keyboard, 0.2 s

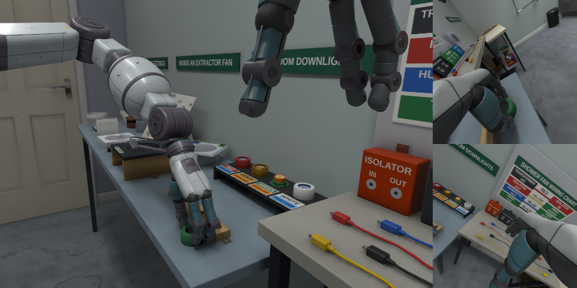R 93 23 276, 0 100 0, 86 0 50, 119, tips 21 -14 152, 30 130 154, 6 130 155. L -52 353 588, 3 100 -2, -59 3 81, 45, tips 21 -24 153, 30 -89 154, 5 -89 155. Base. Camera 379, 0 25 97, 100 -1 0

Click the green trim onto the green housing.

L> x15
